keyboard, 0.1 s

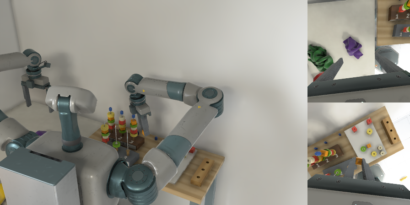R -33 907 1351, 16 98 8, 44 0 -90, 23. L -557 860 1492, 0 100 0, 92 0 -40, 128. Base. Camera 1090, 0 49 87, 100 -1 0

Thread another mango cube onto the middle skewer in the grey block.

R> a19 r8 w6 q4 x2
